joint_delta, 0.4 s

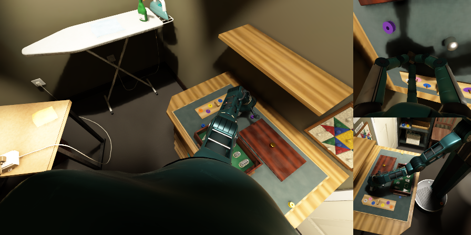R joints 3 47 35 -46 -55 -92, 701 -102 33, 29 -4 -96, -37 92 -14, 16, tips 0 -17 152, 14 8 152, -14 8 151. Torso joints 686. Base. Camera 91 29 765, 47 22 -86, 43 -90 0

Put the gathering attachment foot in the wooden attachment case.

R500501497499502502494t500502500i498499500m502499501 B500500500
